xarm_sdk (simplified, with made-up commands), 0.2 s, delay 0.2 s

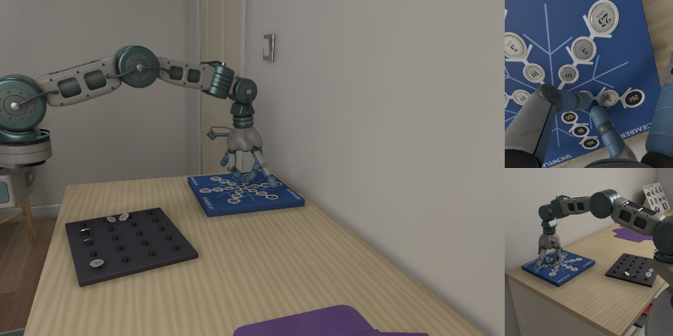R 743 -67 37, 10 2 -99, 96 26 10, 8, tips 0 -10 154, 124 0 138, 0 16 158, -124 0 138. Base. Camera 321 -1077 403, 38 88 -29, 92 -39 3
arm.set_servo_cartesian([743.4, -67.5, 36.6, 174.0, 0.3, 105.0])
arm.set_gripper_position(40)
arm.move_thumb(0.0, -10.3, 154.1)
arm.move_index(123.7, 0.0, 138.3)
arm.move_middle(0.0, 16.3, 157.6)
arm.move_ring(-124.0, 0.0, 138.2)
base.move(0.0, 0.0, 0.0)

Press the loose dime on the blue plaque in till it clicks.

arm.set_servo_cartesian([741.8, -68.5, 42.7, 174.2, 0.2, 105.0])
arm.set_gripper_position(105)
arm.move_thumb(0.0, -22.0, 160.4)
arm.move_index(124.1, 0.0, 138.0)
arm.move_middle(0.0, 16.2, 157.6)
arm.move_ring(-124.5, 0.0, 138.1)
base.move(0.2, 0.0, 0.0)
